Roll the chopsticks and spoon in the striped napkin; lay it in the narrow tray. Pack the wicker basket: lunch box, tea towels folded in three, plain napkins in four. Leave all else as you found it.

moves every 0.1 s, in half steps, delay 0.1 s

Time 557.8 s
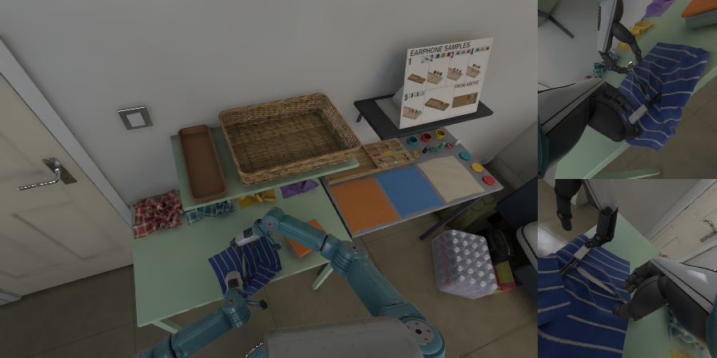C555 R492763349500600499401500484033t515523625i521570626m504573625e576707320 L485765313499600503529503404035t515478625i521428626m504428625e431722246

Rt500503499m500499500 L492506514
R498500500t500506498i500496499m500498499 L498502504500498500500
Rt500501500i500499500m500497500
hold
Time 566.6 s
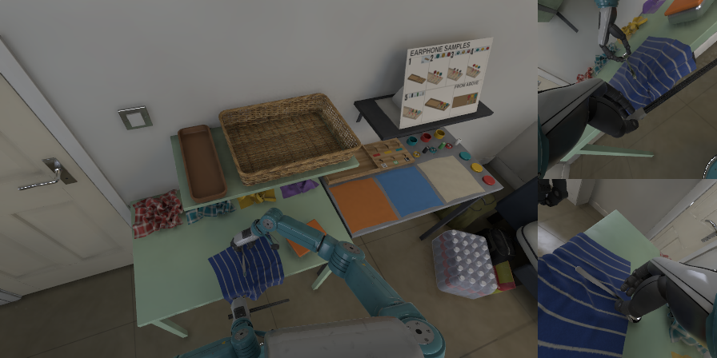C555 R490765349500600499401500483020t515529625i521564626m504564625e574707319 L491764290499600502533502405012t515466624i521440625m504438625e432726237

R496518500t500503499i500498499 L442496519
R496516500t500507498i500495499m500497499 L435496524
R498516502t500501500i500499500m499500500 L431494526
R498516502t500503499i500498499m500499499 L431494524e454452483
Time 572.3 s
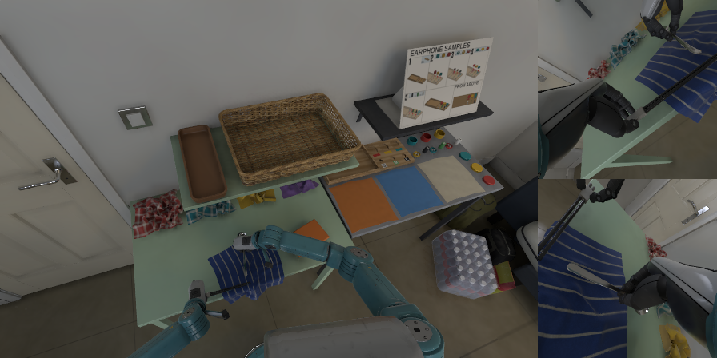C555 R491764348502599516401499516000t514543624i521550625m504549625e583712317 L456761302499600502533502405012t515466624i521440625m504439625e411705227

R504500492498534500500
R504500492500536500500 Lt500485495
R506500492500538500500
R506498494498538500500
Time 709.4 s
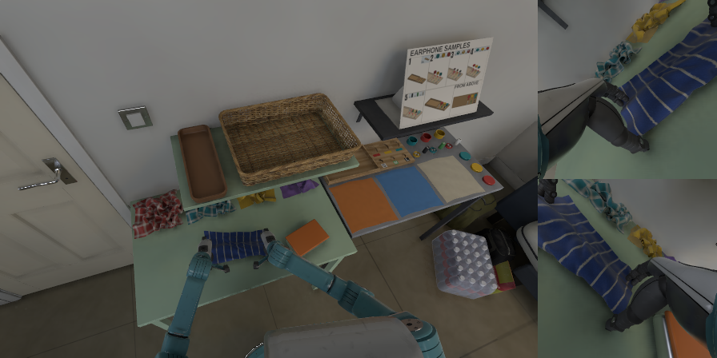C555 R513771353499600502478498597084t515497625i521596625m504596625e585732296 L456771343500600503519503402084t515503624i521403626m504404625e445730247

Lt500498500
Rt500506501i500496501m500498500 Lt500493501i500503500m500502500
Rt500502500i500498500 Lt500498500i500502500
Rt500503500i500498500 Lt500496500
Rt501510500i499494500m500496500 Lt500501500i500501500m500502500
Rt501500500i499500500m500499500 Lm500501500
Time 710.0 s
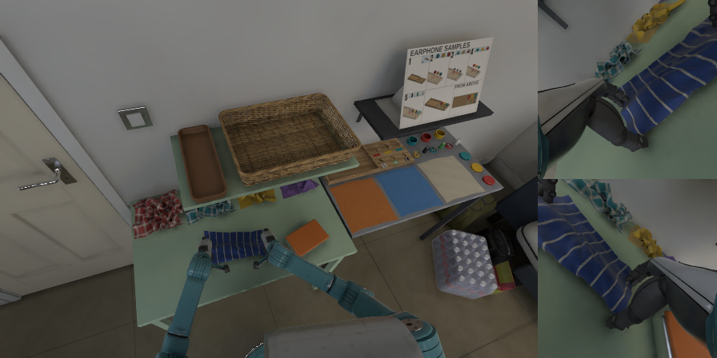C555 R513771353499600502478498597078t515501625i521593626m504594625e585732296 L456771343500600503519503402078t515498624i521406626m504405625e445730247

Rt500506500i500496500m500496500 Lt500499500i500504500m500504500
Rt500497499i500500499m500499500 Lt500494500i500502500m500501500
Rt500502500i500499500m500498500 Lt500499500m500502500
Rt500497500i500501500 Lt500497500i500502500m500502500
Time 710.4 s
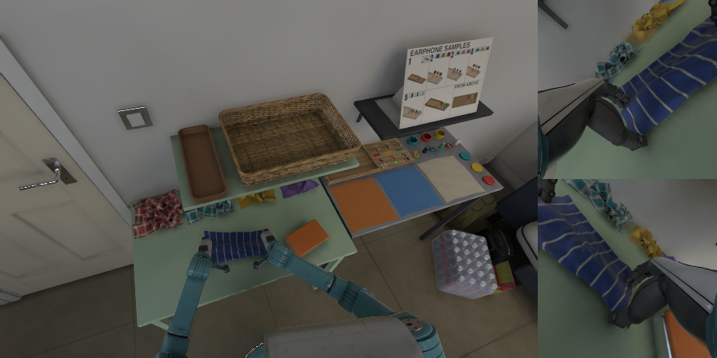C555 R513771353499600502478498597070t515505625i521590625m504591625e585732296 L456771343500600503519503402073t515496625i521408626m504408625e445730247

Rt500501500i500499500 Lt500488500i500509500m500506500
R502500498t500506500i500495500m500498500 Lt501478499i499515500m500508499
Rt500499500i500501500m500499500 Lt501478498i499515499m500509499
Rt500506500i500496500m500496500 Lt501487498i500510499m500509499
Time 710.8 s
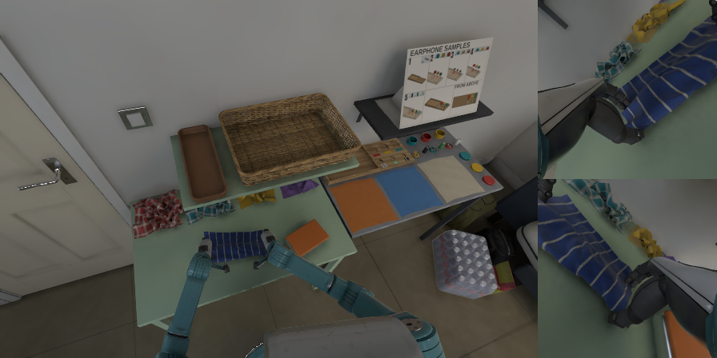C555 R514771353499600502478498597066t516507625i521588626m504589625e585732296 L456771343500600503519503402049t516481624i521420626m504415625e445730247

Rt500498500i501500500m500499500 Lt500495499i500507499m500510500
Ri500501500 Lt499501500i500502500m500506500
Rt500504500i500497500m500497500 Lt499508501i500496500m500499500
Rt500500499i500498500m500498500 L500502498t499516502i500489501m500492501
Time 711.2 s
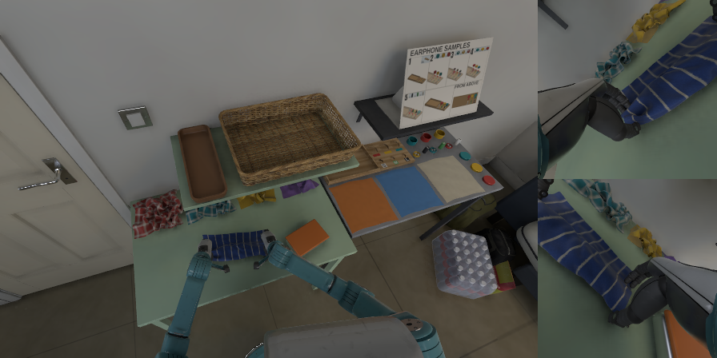C555 R514771353499600502478498597066t515507625i521588626m504588625e585732296 L456771343500600503519503402032t516474623i521428625m504425624e445730247

Rt500503500 Lt500517501i501488501m500491501
Rt500511499i500492499m500495499 L500500500
Rt499500500i500499500m500499500 Li500497500m500497500
Rt500497500i500501500 Lt500502500
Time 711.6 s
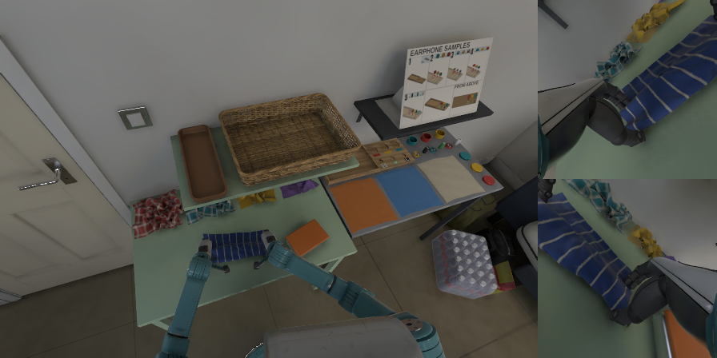C555 R514771353499600502478498597053t515514624i521582625m504583625e585732296 L456771343500600503519503402060t515491624i521415626m504416625e445730246

hold
Rt500497500m500501500
hold
Rt500502500i500499500m500499500 Lt500498500
R500500498t500508500i500495500m500497500 Lt500493500i500503500m500502500
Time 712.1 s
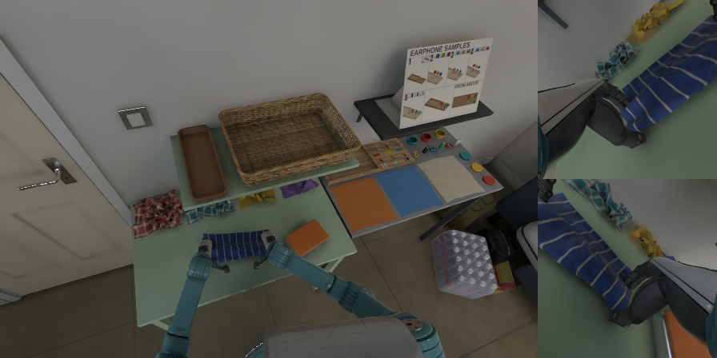C555 R514771353499600502478498597061t515509625i521585625m504585625e585732296 L456771343500600503519503402062t515492624i521415626m504415625e445730247

Rt500502500i500499500m500499500 Lt500498500i500501500
Rt500508500i500495500m500497500 Lt500495500i500503500m500502500
Rt500501500i500498500 Lt500488499i500508499m500505499
Rt500503500i500497500 L500500498t501479497i500514499m500508499
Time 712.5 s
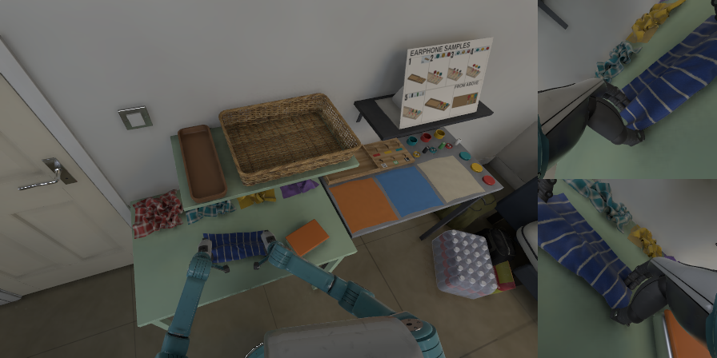C555 R514771352499600502478498597053t515514625i521582625m504583625e585732295 L456771343500600503519503402056t515488624i521417626m504417625e445730247

Rt500510498i500493499m500496499 Lt501477496i500516498m500510499
R500500498t501518497i500488498m500493499 L500500498i500512498m500510499
Rt501522495i500485497m500491498 Lt500494499m500508500
R502500498t501518496i500487498m500491499 Lt500502501i500502500
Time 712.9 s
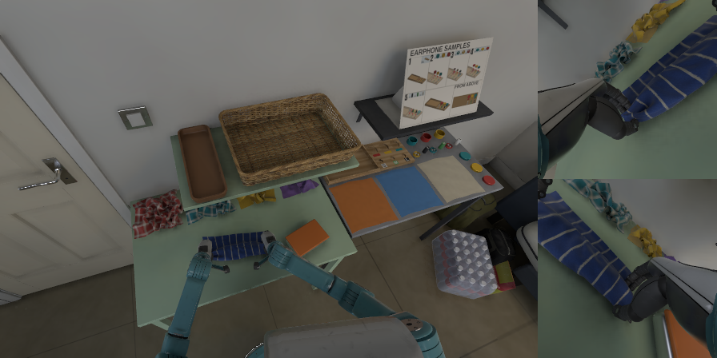C555 R514771352499600502478498597036t516524623i521573625m504578625e585732295 L456771343500600503519503402019t516464621i521434624m504427624e445730246

Rt501510498m500493500 Lt499504502i500499501
Rt500503500m500495500 L500500498t499506502i500498501
Rt500497502i500499501 Lt499509502i500496501m500498501
R500500498t499495502i500501501m500498500 Lt499510502i500494501m500497501
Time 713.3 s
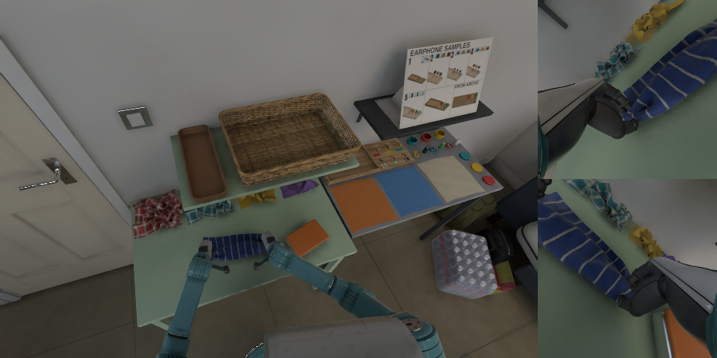C555 R514771352499600502478498597009t517540620i521561623m504568624e586732295 L456771342500600503519503402019t516467623i521435624m504432624e445730246

Rt499494502i500502501m500499501 Lt500508501
Rt499495502i500502501
Lt500499500i500502500m500502500
Rt500496501i500502501 L502500500t500494500i500501500m500501500
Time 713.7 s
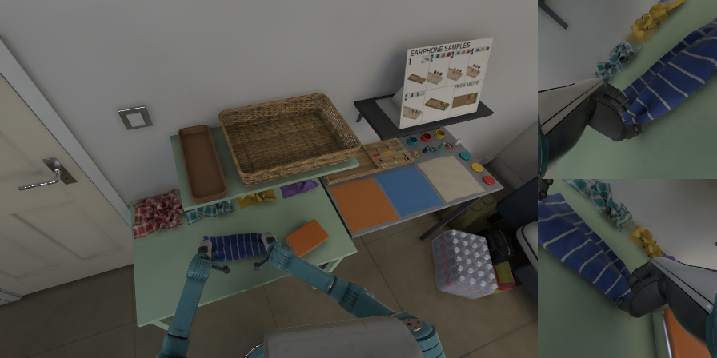C555 R514771352499600502478498597015t516534623i521563624m504567625e586732295 L456771342500600503519503402032t515477624i521429625m504429625e445730246

Rt500494501i500503501m500501501 Lt501489498i500504499m500503499
Rt500493501i500504501m500502501 Lt501486497i500507499m500504499
Ri500504500 Lt501491498i500506499
Rm500501500 Lt500497500i500502500m500502500
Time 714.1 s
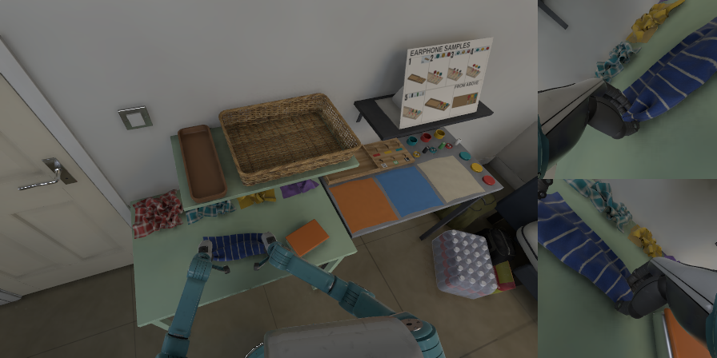C555 R514771352499600502478498597023t515528624i521566625m504567625e586732295 L456771342500600503519503402019t516467623i521433624m504432625e445730246

Rt500501500i500499500m500499500 Li500501500m500501500
Rt500506499i500496499m500498499 Lt500499500i500502500m500502500
R500500498t501511498i500493499m500496499 Li500501500
Rt500501500i500500501m500499500 Lt499500500
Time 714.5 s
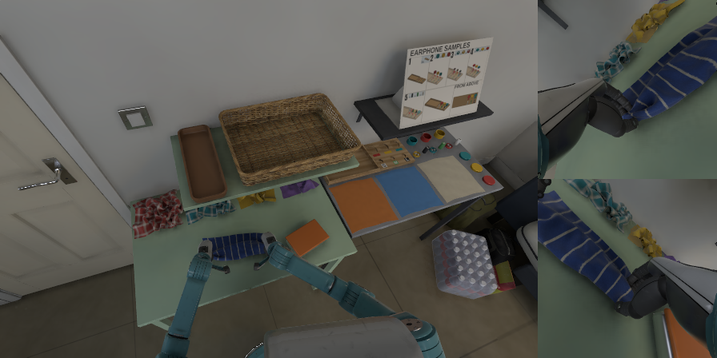C555 R514771352499600502478498597022t515529624i521565625m504567625e586732295 L456771342500600503519503402012t516463623i521437624m504435624e445731246

Rt500503500i500498500m500498500 Lt499502501i500499501
Rt500506498i500495498m500497499 Lt499503502i500498501m500500501
Rt501509498i500493498m500496499 Lt500501500i500500501
Rt501510497i500493498m500495499 L500500498t500495499i500504499m500502500
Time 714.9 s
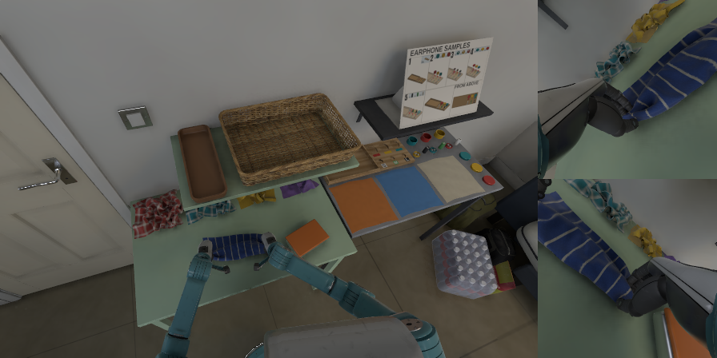C555 R514771351499600502478498597011t516536623i521561624m504564624e586732295 L456771342500600503519503402014t515465624i521436625m504436625e445731246

Rt501510497i499494499m500496499 Lt501492498i500506498m500504499
Rt501513495i499491497m500495498 Lt501487496i500509497m500506498
Rt501512495i499491497m500495498 Lt502485494i500510497m500506498
Ri500490497m500496499 Lt501486494i499510497m500505498
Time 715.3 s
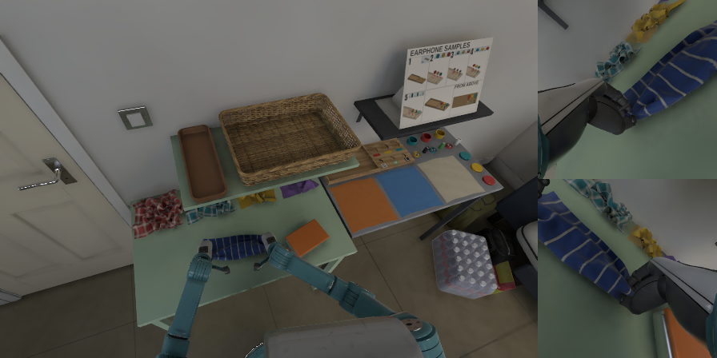C555 R514771351499600502478498597000t516543621i521557623m504558623e586732295 L456771342500600503519503402002t516457622i521441624m504440624e445731246

R502500498t501511496m500497500 Lm500505498
Rt501512495i500489496m500498500 Lt501486494i499511496
Ri499489496m500497500 Lm500505499
R500502500t501513495i499488496 Lt502485494
Li500512496
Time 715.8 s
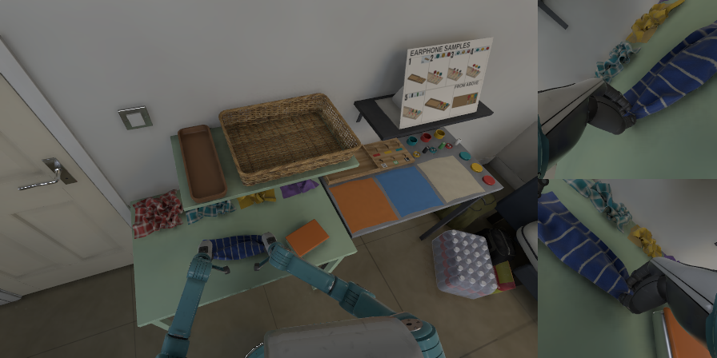C555 R514771351499600502478498597000t516544621i521557624m504554623e586732295 L456771342500600503519503402001t516457622i520441624m504442624e445731246

Ri499487495m500497499 Lm501505498
Rt502514494 Lt502484494
Ri499486495 Lt502484493i500513495m501506498
hold
Rm501497499 Lt501483492
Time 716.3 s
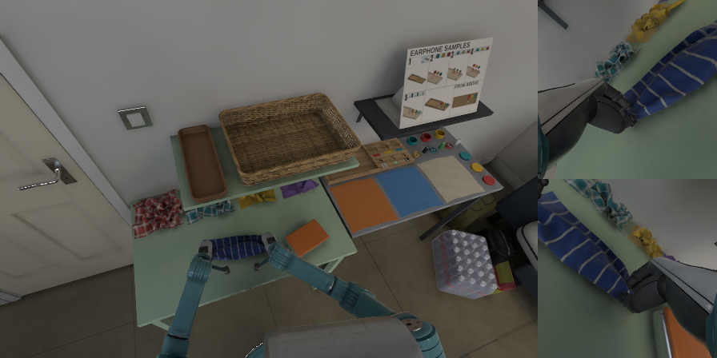C555 R514771351499600502478498597000t516544621i521557625m504553623e586732295 L456771342500600503519503402000t517457622i521441625m505442625e445731246

Rt502515494
hold
Rm500496499
Ri498485494
hold
R500500500502500500500t502515493 L500496498
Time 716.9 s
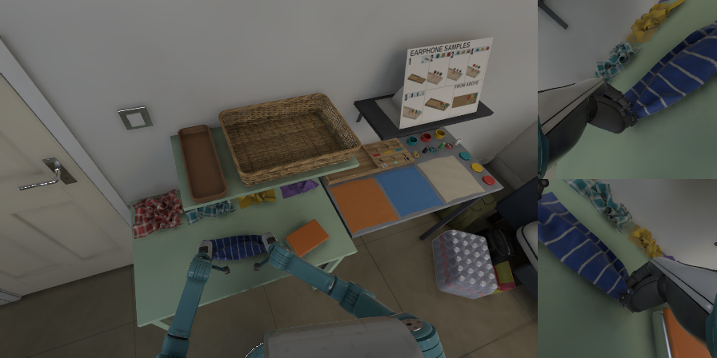C555 R514771351499600502478498597000t516545622i521557625m504553624e586732295 L456771342500600503519503402000t517457622i522441625m505442625e445731246

R502492500504498502500t502516493m500496498 L500488496502500500500
R502482500506498504500 L500480494506500500500
R502472500508498506500 L500474494510500500500
R502468500508496506500 L500472492510500500500
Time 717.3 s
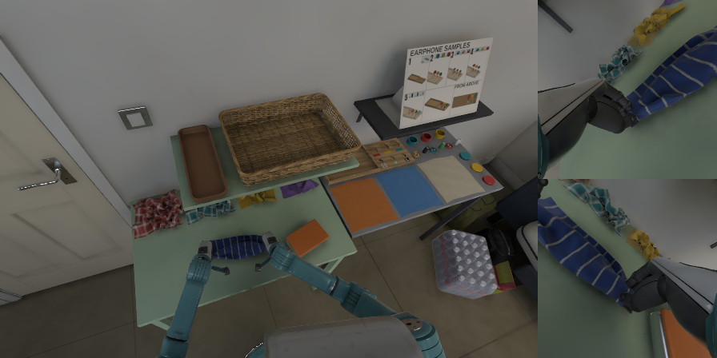C555 R514768351497600505477495597000t515545622i521557625m504553624e587733295 L456768341500600506519506402000t517457622i522441625m505442625e444731244

R502470500508496504500 L500470492510500498500
R502474500508498504500 L500472492508500498500
R500478500506498504500 L498480494506500500500
R500486500e508496506 L498488498504500500500
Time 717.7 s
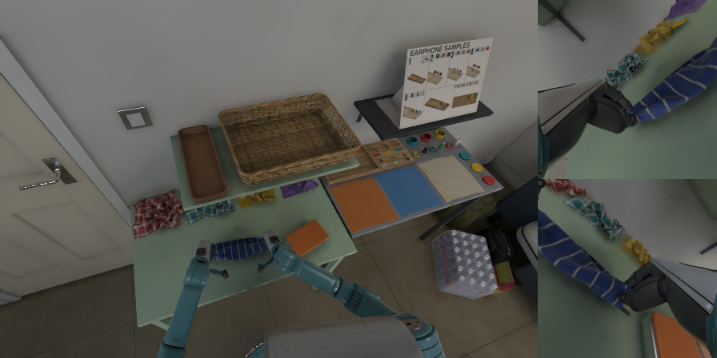C555 R515762352494599511475488596000t515545622i521557625m504553624e590733294 L456762340501599513519512403000t517457622i522441625m505442625e443731241

L500494500
Lt501483493
R500500500
Lm500507497
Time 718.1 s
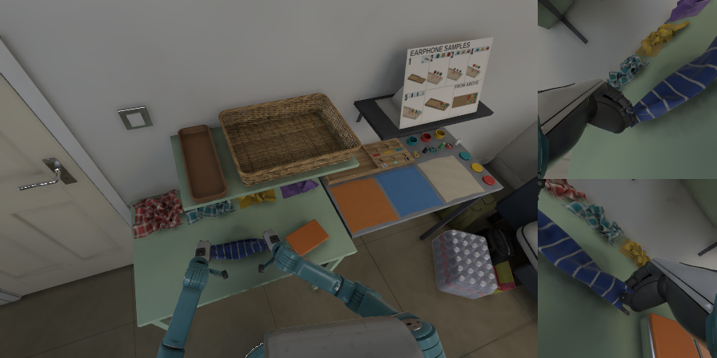C555 R515761352493599511475487596000t515545622i521557625m504553624e591732295 L456761340501599514519514403000t517457622i522441625m505442625e442731240

Li498514495
Lt501483492
hold
Lt501482492
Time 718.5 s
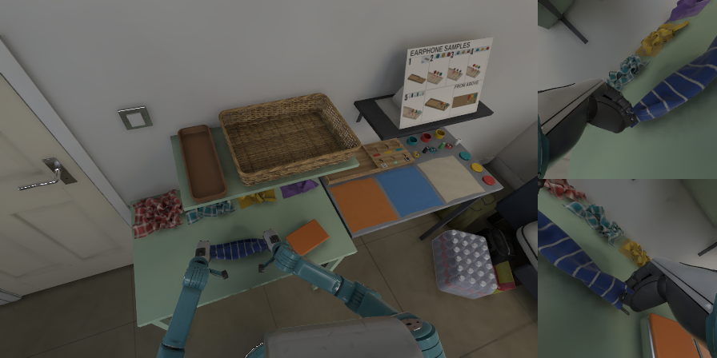C555 R515761352493599511475487596000t515545622i521557625m504553624e591732295 L456761340501599514519514403000t516457623i520441625m505443625e442731240

hold
hold
hold
hold
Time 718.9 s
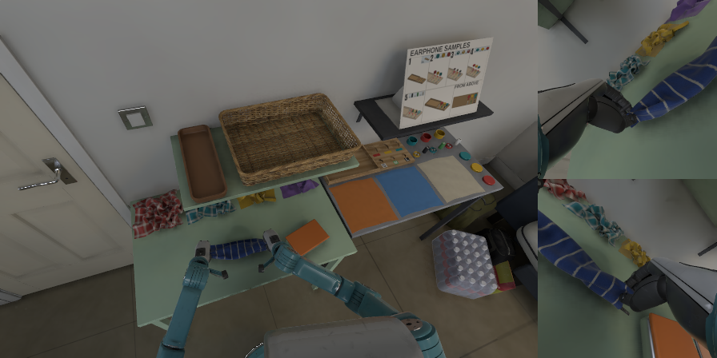C555 R514761352493599511475487596000t515545622i521557625m504553624e591732295 L456761340501599514519514403000t516457623i520441625m505443625e442731240

hold
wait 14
R498490500502498500500 L500490496502500500500
R498480498504496500500 L498480492504498502500
R496472496506494500500 L498472488504496504500
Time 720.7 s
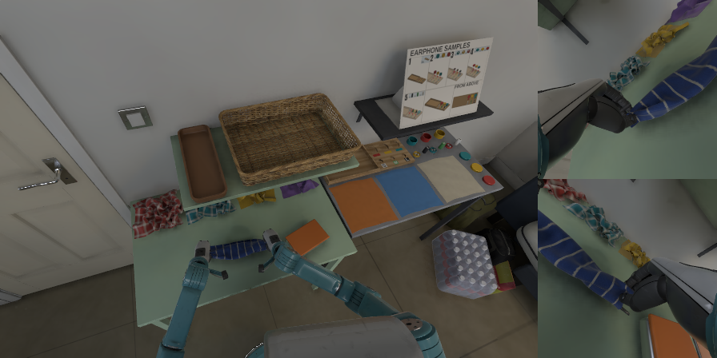C555 R514760352493599512474486596000t515545622i521557625m504553624e591732295 L456760339501599515519515403000t516457623i520441625m505443625e442731240

R494468496506492500500 L498468486504494504500
R494462496506492500500 L496462484504494504500
R494456494506492500500 L496458484504494504500
R492452492506490500500 L496454484506494504500
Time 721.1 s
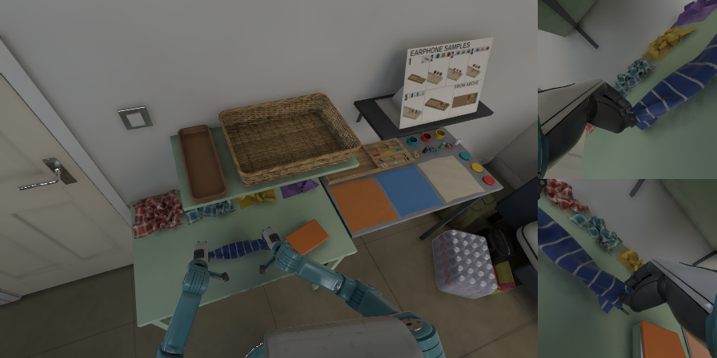C555 R513753351493598516469482593000t515545622i521557625m504553624e591731297 L455752336497598518522518404000t516457623i520441625m505443625e442731238

R490452494506490500500 L496454482506494504500
R490452494506492502500 L494452484506494502500
R490452494506494502500e494490518 L492452484506496502500
R488450492506496502500e490488518 L490450486506496504500
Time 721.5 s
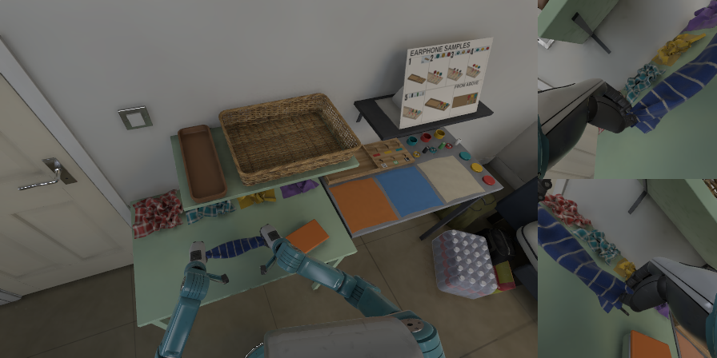C555 R511742350491597520463478590000t515545622i521557625m504553624e590730299 L454742333494597523526523406000t516457623i520441625m505443625e441731236

R486446492508496502500 L486448486506496504500
R482442490508496504500 L484442486508498502500e478486503
R480440488508496504500 L482440484508498502500e474484503
R478438489508498504500 L478436483508496504500
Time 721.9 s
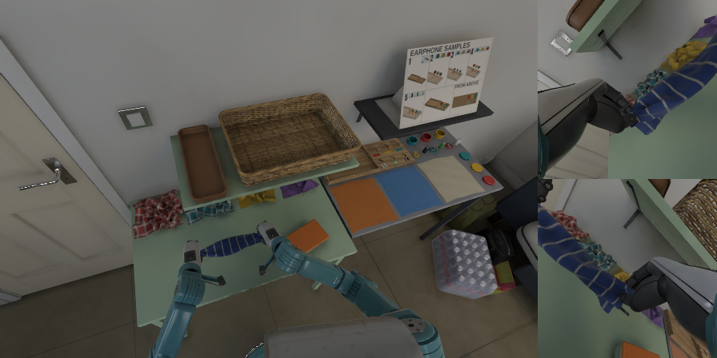C555 R508731348488596526461472588000t515545622i521557625m504553624e587727303 L450731330492596528528529408000t516457623i520441625m505443625e437729236

R476434489510498504500 L478434483510498504500
R474432487510498504500 L474432483510498504500
R472430487510498506500 L474432483510498502500
R472430487508498506500 L472432485508498502500i500515494
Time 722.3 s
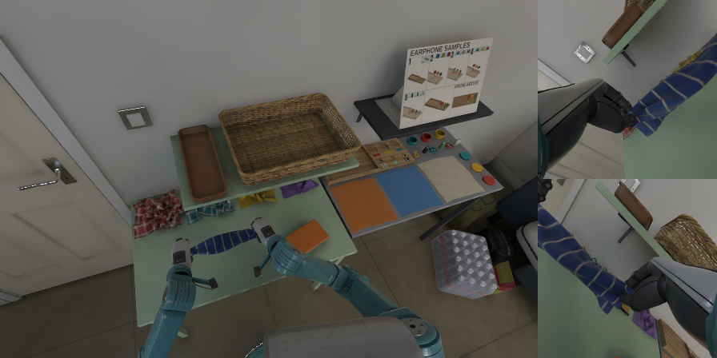C555 R502716346485593532460464585000t515545622i521557625m504553624e580724306 L445716327489593535529536411000t516457623i520441625m504442625e432726237

R472432487508498504500 L474432485508498504500
R472434489508498504500e460466521 L474434485508498504500
R474436489508498504500 L474436487508498504500
R476438489506496504500 L476438489506498502500
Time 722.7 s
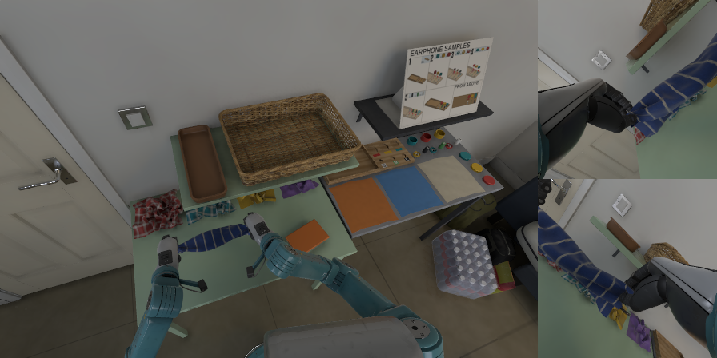C555 R496702343481591538460458582000t515545622i521557625m504553624e570718310 L439702324487591540529542414000t516457623i522441625m504442625e427721239

R476442491504496502500e467458523 L476442489504500502500
R476442495504498502500e473448533 L476442493504500502500
R476442497504498502500e479440535 L476442495504500502500
R476442499e483432536 L474442499504500500500
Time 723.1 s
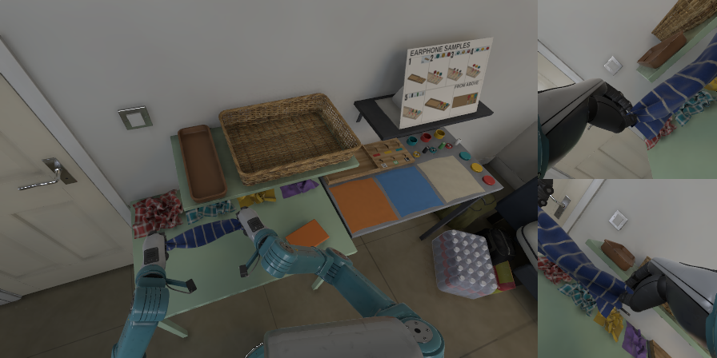C555 R491689342479589540459454579000t515545622i521557625m504553624e563709315 L434689322485589543529546416000t516457623i522441625m504442625e423716243

R476440499502498502500e487426536 L474442501504500500500
R474440501504498502500e489424532 L474442501
R474442505e493422528 L474442503502500502500
R474446505502498502500e493426522 L474444505504500502500
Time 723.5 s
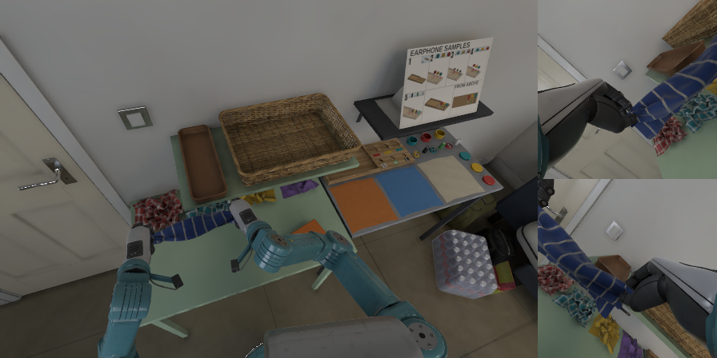C555 R485676342478588542459452578000t515545622i521557625m504553624e560694322 L429677322485588545528548417000t516457623i522441625m504442625e419708248

R476448505e494436516 L476448505
R480454504502498502500e494442512 L478456505
R482460504502498502500e500448510 L480462504
R486470504e500460506 L486470502502500502500
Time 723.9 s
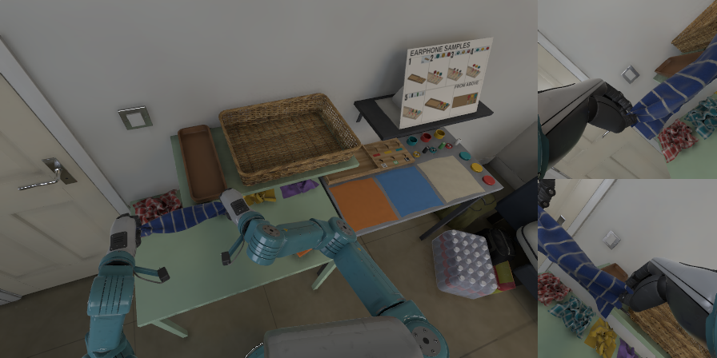C555 R480666343477587543458451577000t515545622i521557625m504553624e558679326 L424666323484587546528549417000t516457623i522441625m504442625e416700253

R490478502500498502500e502472504 L490478502
R496490500 L496490502502500500500
R500496502
L500500500
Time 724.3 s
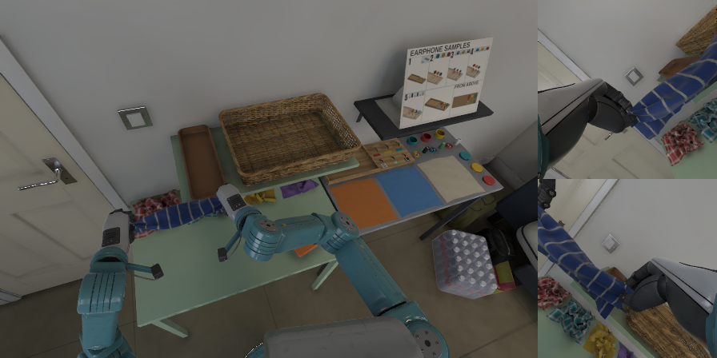C555 R479662343476587543458451576000t515545622i521557625m504553624e558672327 L422662324484587547528550418000t516457623i522441625m504442625e415697255

hold
hold
hold
hold
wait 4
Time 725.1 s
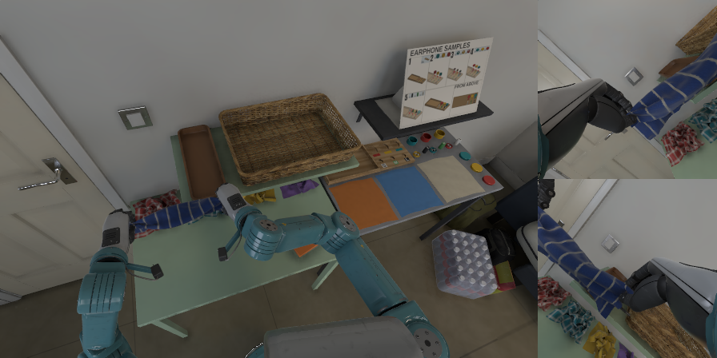C555 R479662343476587543458451576000t515545622i521557625m504553624e558672327 L422663323484587548528550418000t516457623i522441625m504442625e415697254

hold
hold
hold
hold
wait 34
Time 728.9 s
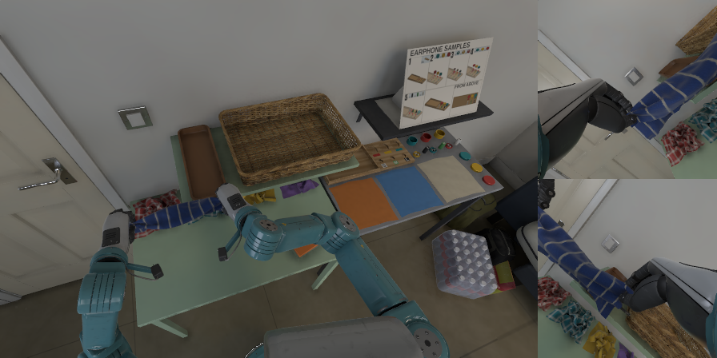C555 R479662343476587543458451576000t515545622i521557625m504553624e558672327 L422663323484587548528550418000t516457623i522441625m504442625e415697254

hold
hold
hold
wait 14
R500498500 L500496500
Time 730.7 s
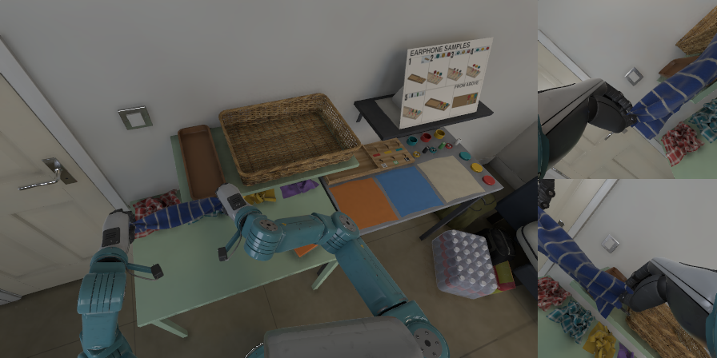C555 R479662343476587543458451576000t515545622i521557625m504553624e558672327 L422663323484587548528550418000t516457623i522441625m504442625e415697254

R500488498e492502490 L500486498e498484494
R500472496502500500500e486498482 L502472498e498468488
R502456496e485488476 L502458496e498454486
R502448498e485478476 L500448496e500446490
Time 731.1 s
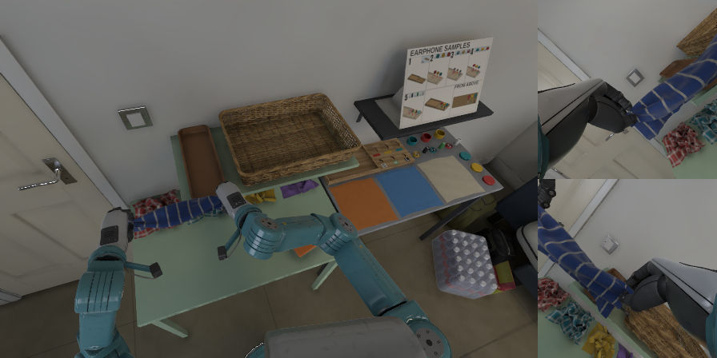C555 R479659343476587543458450576000t515545622i521557625m504553624e557672325 L422659323484586548528550418000t516457623i522441625m504442625e415693254

R500446500e487470476 L500446500e500444492
R500454500e492470480 L500454500e502452490
R500460500e496472482 L500460500e504458488
R500460500e496470482 L500458500e504456490
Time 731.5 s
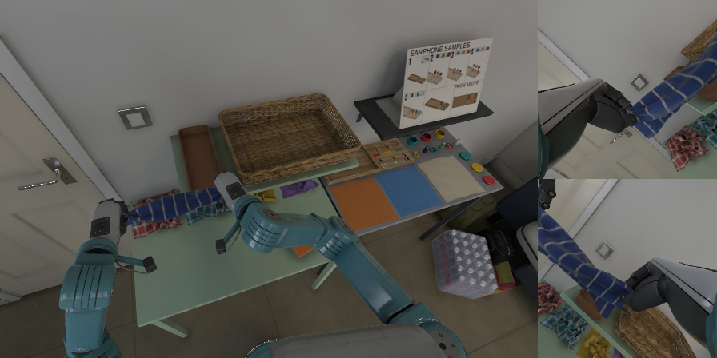C555 R479648343476587543458450576000t515545622i521557625m504553624e554666320 L422648323484587547528550418000t516457623i522441625m504442625e415682252

R500456500e494468482 L500456502e502454490
R500458500e494470482 L500458502e502456490
R500460502e494472482 L500460500e504458490
R500460502e492472480 L500460500e504458490
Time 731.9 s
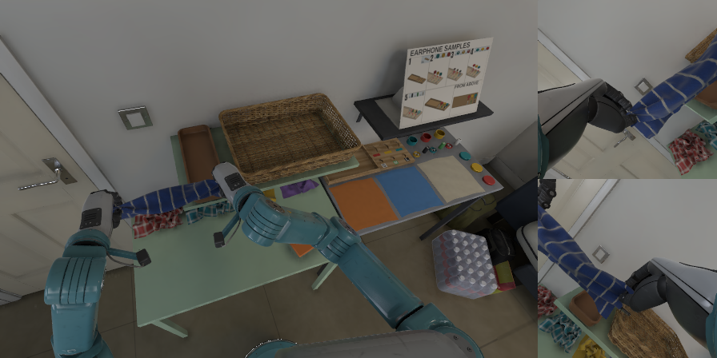C555 R479639343476587543458450576000t515545622i521557625m504553624e553660316 L422639323484587547528550418000t516457623i522441625m504442625e416672250

R498466502e491478478 L500466502e504460488
R498480502e491490478 L498480502e502472486
Re490502484
hold
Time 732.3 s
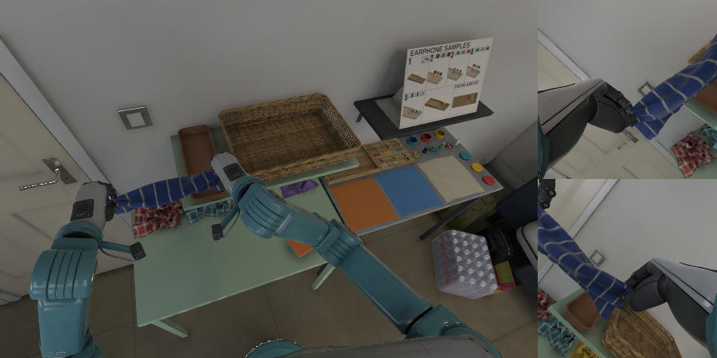C555 R479632343476587543458450576000t515545622i521557625m504553624e551655312 L422632323484587547528550418000t516457623i522441625m504442625e416664247

hold
hold
R502498498500500500500
hold
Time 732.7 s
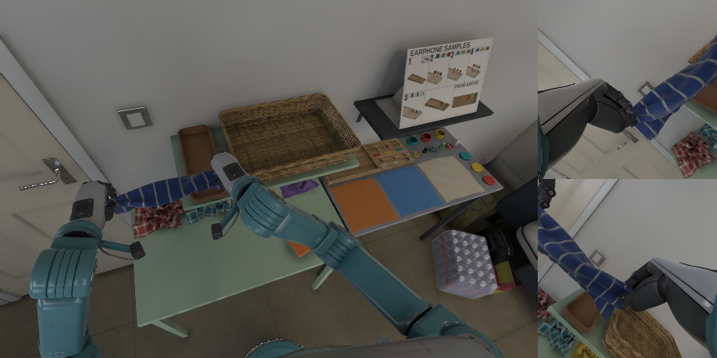C555 R479633343476587543458450576000t515545622i521557625m504553624e550656311 L422633324484587547528550418000t516457623i522441625m504442625e416664247

hold
B500501499
B500506495
B501515487
